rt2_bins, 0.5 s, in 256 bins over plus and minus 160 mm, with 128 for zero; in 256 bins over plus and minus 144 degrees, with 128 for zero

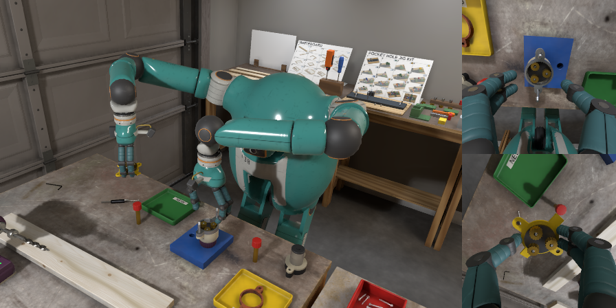R 460 -269 169, 1 0 -100, 75 66 1, 50, tips 0 -34 145, 12 33 147, -12 34 146. L 454 28 136, 1 0 -100, -1 -100 0, 67, tips 0 43 145, 12 -41 147, -12 -41 147. Base. Camera 1101 511 721, -75 -48 -45, -56 83 4

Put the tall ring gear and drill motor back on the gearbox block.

0 127 221 127 128 128 128 184 128 128 128 128 128 128 128 128 128 107 184 149 128 128 128 116 128 128 128 128 127 128 128 128 128 128 128 128
